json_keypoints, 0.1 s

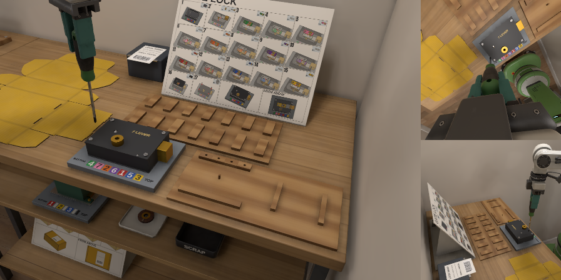R 634 171 1105, 0 0 -100, -38 -92 0, 31. Base. Camera 155 -299 1368, 74 31 -60, 41 -91 4
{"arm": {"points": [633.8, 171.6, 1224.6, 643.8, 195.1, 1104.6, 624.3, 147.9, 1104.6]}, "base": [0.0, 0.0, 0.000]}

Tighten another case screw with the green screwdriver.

{"arm": {"points": [617.7, 170.7, 1223.3, 622.8, 190.8, 1103.3, 613.2, 150.3, 1103.3]}}
